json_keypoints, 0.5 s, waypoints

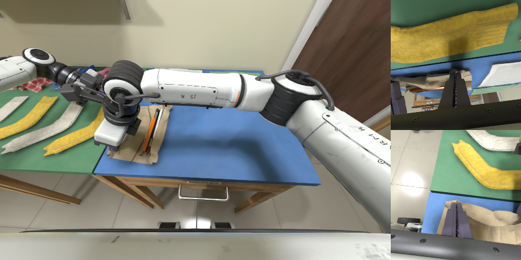R 363 253 823, 2 51 -86, 100 -7 -1, 2. L 530 256 830, -4 -76 -65, 100 -5 0, 3. Base. Head 0 52. Camera 145 0 1181, 62 0 -78, 0 -100 0
{"right": {"points": [360.1, 192.5, 926.6, 351.6, 254.1, 823.4, 373.8, 252.5, 823.1]}, "left": {"points": [533.8, 347.4, 907.5, 541.1, 255.6, 829.6, 518.0, 256.7, 829.6]}, "base": [0.0, 0.0, 0.000], "head": [0.001, 0.901]}

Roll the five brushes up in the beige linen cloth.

{"right": {"points": [359.9, 198.4, 923.3, 349.8, 265.6, 823.6, 375.1, 263.9, 823.1]}, "left": {"points": [535.1, 361.2, 905.4, 543.3, 269.4, 827.5, 518.5, 270.6, 827.5]}, "head": [0.004, 0.901]}
